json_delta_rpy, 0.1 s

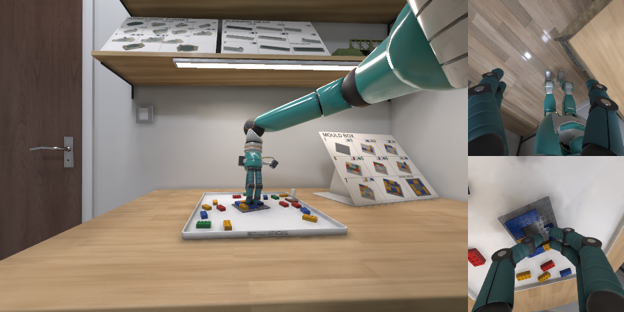R 455 -446 31, -10 21 -97, -76 61 21, 9, tips 0 -13 144, 12 13 144, -12 12 145. L 468 157 220, 0 0 -100, 0 -100 0, 126, tips 0 75 145, 12 -74 147, -12 -74 147. Base. Head -46 0. Camera 156 -63 163, 70 -72 0, -72 -70 0

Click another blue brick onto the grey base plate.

{"right": {"position": {"x": -0.2, "y": 0.2, "z": -1.5}, "rotation": {"roll": -1.6, "pitch": 1.7, "yaw": -0.2}, "grip": 0.11}}
